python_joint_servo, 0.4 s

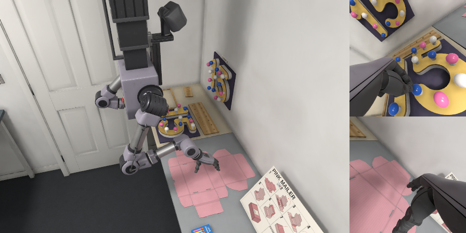R joints -33 8 138 0 -68 0, 295 -304 965, 1 -12 -99, 100 8 0, 96, tips 15 -12 123, 26 105 124, 5 106 125, -16 106 122, -40 102 103. L joints -54 3 133 -13 -45 24, 188 305 912, -1 1 -100, -97 -26 0, 0, tips 14 -43 124, 21 -51 125, 5 -49 125, -11 -41 62, -27 -38 56. Torso joints 583. Base. Camera -88 -1136 2082, 19 75 -63, 97 -26 -2
right.servo_j([-0.572, 0.138, 2.411, 0.002, -1.191, -0.002])
right.gripper.move(0.096)
right.move_thumb(0.015, -0.012, 0.123)
right.move_index(0.026, 0.105, 0.124)
right.move_middle(0.005, 0.106, 0.125)
right.move_ring(-0.016, 0.106, 0.122)
right.move_little(-0.040, 0.102, 0.103)
left.servo_j([-0.937, 0.057, 2.326, -0.232, -0.789, 0.427])
left.gripper.move(0.000)
left.move_thumb(0.014, -0.043, 0.124)
left.move_index(0.021, -0.051, 0.125)
left.move_middle(0.005, -0.049, 0.125)
left.move_ring(-0.011, -0.041, 0.062)
left.move_little(-0.027, -0.038, 0.056)
torso.move(0.583)
base.move(0.000, 0.000, 0.000)

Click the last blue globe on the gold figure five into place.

right.servo_j([-0.573, 0.144, 2.410, 0.005, -1.190, 0.003])
left.servo_j([-0.912, 0.032, 2.242, -0.234, -0.720, 0.422])
left.move_thumb(0.015, -0.045, 0.124)
left.move_index(0.021, -0.050, 0.125)
left.move_middle(0.005, -0.050, 0.125)
left.move_ring(-0.011, -0.041, 0.063)
left.move_little(-0.027, -0.039, 0.056)
